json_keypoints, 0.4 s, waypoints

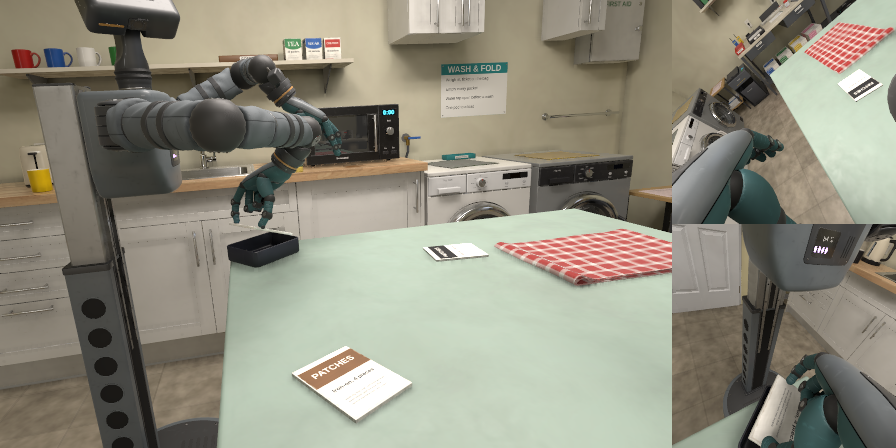R 271 -173 946, -27 -27 -92, -64 77 -3, 44, tips 15 9 122, 15 90 119, 6 45 63, -10 43 56, -22 42 51. L 439 -41 1070, 0 0 -100, -100 0 0, 96, tips 15 12 123, 21 -106 124, 4 -106 125, -13 -107 122, -28 -104 102. Camera 275 -1057 1149, 19 95 -24, 98 -21 -6
{"right": {"points": [303.8, -140.6, 1057.0, 291.4, -197.2, 947.2, 250.7, -148.0, 945.0], "thumb": [15.5, 8.7, 121.5], "index": [14.9, 90.4, 119.4], "middle": [6.3, 44.7, 62.9], "ring": [-10.0, 43.3, 55.8], "little": [-21.8, 41.6, 51.0]}, "left": {"points": [439.3, -40.7, 1190.0, 381.2, -40.7, 1070.1, 497.2, -40.4, 1070.0], "thumb": [15.0, 12.0, 123.1], "index": [21.1, -105.6, 124.2], "middle": [4.0, -106.2, 125.3], "ring": [-12.6, -106.9, 121.5], "little": [-28.2, -104.4, 102.2]}}

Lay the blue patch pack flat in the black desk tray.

{"right": {"points": [309.4, -136.4, 1032.5, 291.8, -188.3, 922.9, 260.0, -150.8, 921.3], "thumb": [14.1, 22.7, 118.4], "index": [16.4, 70.3, 117.3], "middle": [6.3, 44.7, 62.8], "ring": [-10.3, 42.7, 55.9], "little": [-21.1, 40.7, 51.8]}, "left": {"points": [439.5, -40.0, 1189.6, 381.4, -40.1, 1069.6, 497.4, -39.9, 1069.6]}}
